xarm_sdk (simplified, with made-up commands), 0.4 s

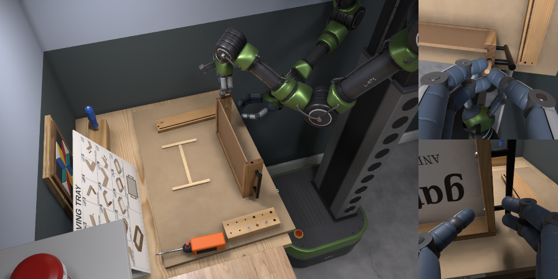R 391 -128 974, 97 -8 -21, -8 -100 1, 31, tips 0 -25 145, 12 24 146, -12 24 147. L 471 -134 1097, 2 7 -100, 0 -100 -7, 0, tips 0 7 144, 12 -9 147, -12 -3 144. Base. Camera 769 755 1951, -17 -62 -77, -96 29 -3
right.set_servo_cartesian([391.3, -128.1, 973.7, 177.9, -77.8, -2.7])
right.set_gripper_position(212)
right.move_thumb(0.0, -24.7, 145.1)
right.move_index(11.5, 24.1, 146.3)
right.move_middle(-11.5, 23.6, 146.7)
left.set_servo_cartesian([470.7, -134.5, 1096.5, -175.9, -1.2, -0.2])
left.set_gripper_position(0)
left.move_thumb(0.0, 7.3, 144.5)
left.move_index(11.5, -9.0, 146.6)
left.move_middle(-11.5, -2.8, 144.4)
base.move(0.0, 0.0, 0.0)

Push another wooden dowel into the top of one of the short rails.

right.set_servo_cartesian([391.2, -128.2, 973.8, 177.8, -77.9, -2.6])
right.set_gripper_position(216)
right.move_thumb(0.0, -25.4, 145.2)
right.move_index(11.5, 24.1, 146.6)
right.move_middle(-11.5, 23.7, 146.7)
left.set_servo_cartesian([470.7, -134.6, 1092.3, -175.9, -1.2, -0.2])
left.set_gripper_position(1)
left.move_thumb(0.0, 1.9, 142.3)
left.move_index(11.5, 1.6, 141.9)
left.move_middle(-11.5, -1.2, 143.8)
base.move(0.1, 0.1, 0.0)
